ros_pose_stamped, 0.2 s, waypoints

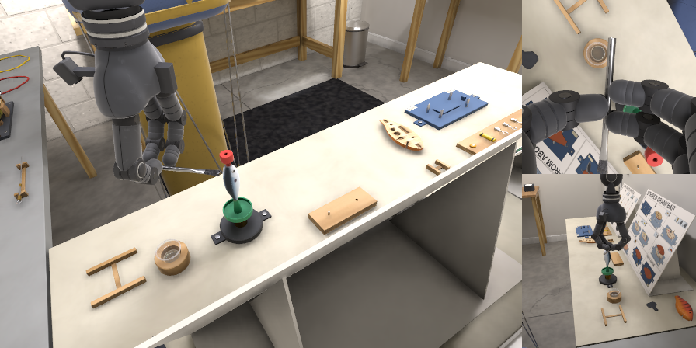R 653 -184 207, -5 -8 -100, -80 60 -1, 0, tips 0 -12 159, 15 9 160, -15 8 160. Base. Camera 1037 -197 484, -68 30 -66, 48 87 -10
pose: {position: {x: 0.6526, y: -0.1845, z: 0.2075}, orientation: {x: 0.446, y: -0.894, z: 0.023, w: 0.039}}
gripper: {position: 0.0000}
thumb: {thumb_x: 0.0000, thumb_y: -0.0120, thumb_z: 0.1586}
index: {index_x: 0.0152, index_y: 0.0087, index_z: 0.1600}
middle: {middle_x: -0.0152, middle_y: 0.0083, middle_z: 0.1602}
base: {forward: 0.0000, left: 0.0000, turn_left: 0.000}

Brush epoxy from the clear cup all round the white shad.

pose: {position: {x: 0.6628, y: -0.1882, z: 0.2151}, orientation: {x: 0.619, y: -0.784, z: 0.021, w: 0.023}}
gripper: {position: 0.0005}
thumb: {thumb_x: 0.0000, thumb_y: -0.0068, thumb_z: 0.1567}
index: {index_x: 0.0152, index_y: 0.0006, index_z: 0.1549}
middle: {middle_x: -0.0152, middle_y: -0.0008, middle_z: 0.1543}
